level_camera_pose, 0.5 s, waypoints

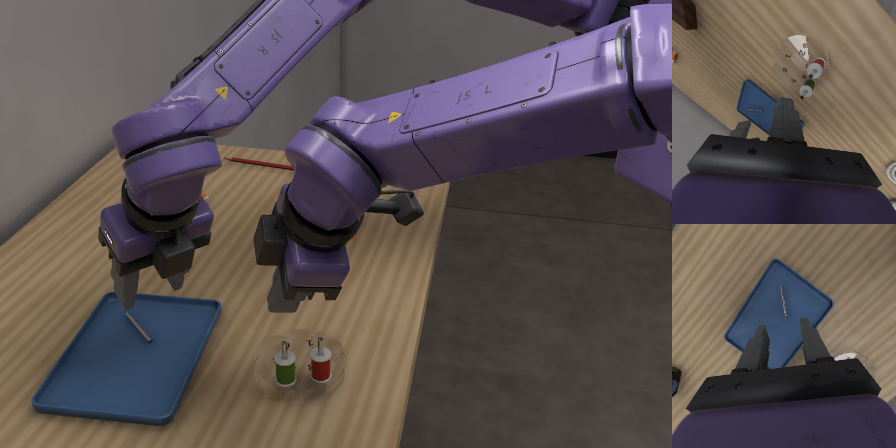R -197 444 632, -27 90 34, 79 0 61, 45. L -52 430 586, -28 90 33, 17 39 -91, 0. Camera 547, 0 51 86, 100 0 0
R451611408473590534579500561045 L487608396472590533517539409000

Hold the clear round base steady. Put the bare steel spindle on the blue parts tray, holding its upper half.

done
